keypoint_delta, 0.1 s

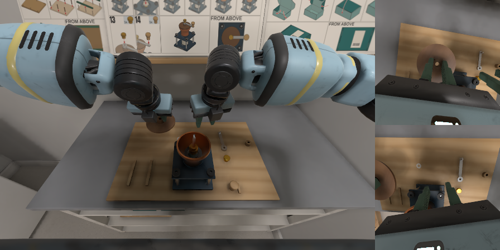R 61 320 326, -6 97 24, 97 0 25, 40. L -95 309 337, 4 90 44, 100 -1 -7, 21. Base. Head 0 46. Camera 1353, 0 72 70, 100 0 0

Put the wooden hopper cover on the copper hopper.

R529543533502503476498504487 L534452471475500502517500498 B500500500 E500499
